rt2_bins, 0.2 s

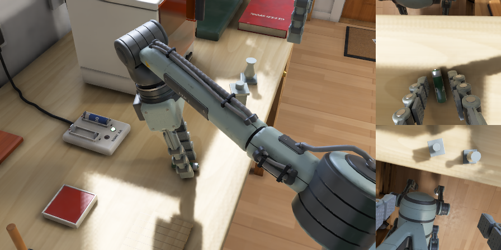R 475 -80 1079, 0 0 -100, 0 -100 0, 116. L 607 162 904, -27 -7 -96, -25 97 0, 32. Camera 440 620 1433, 25 -70 -67, -94 -35 1

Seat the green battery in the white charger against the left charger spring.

0 128 128 128 128 128 128 0 128 128 128 128 128 128 255
